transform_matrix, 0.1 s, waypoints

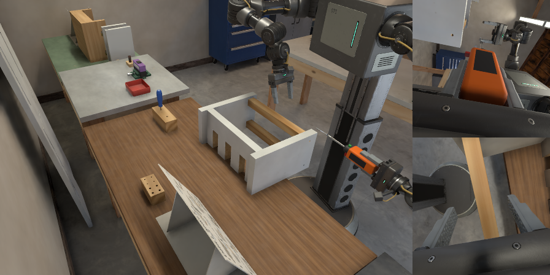R 343 -21 292, -7 34 -94, 98 19 0, 77. L 276 405 250, 18 -98 6, -1 6 100, 42. Base. Camera 1064 979 937, -27 -76 -59, -94 34 -1
right matrix: -0.182 0.981 -0.070 0.343 0.921 0.195 0.337 -0.021 0.345 -0.003 -0.939 0.292; gripper: 0.077
left matrix: 0.984 -0.013 0.180 0.276 0.181 0.061 -0.982 0.405 0.002 0.998 0.063 0.250; gripper: 0.042
base: 0.000 0.000 0.000

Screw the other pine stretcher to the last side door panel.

right matrix: -0.182 0.981 -0.070 0.344 0.921 0.195 0.337 -0.021 0.344 -0.003 -0.939 0.291
left matrix: 0.985 -0.020 0.173 0.268 0.174 0.061 -0.983 0.412 0.009 0.998 0.063 0.160; gripper: 0.032
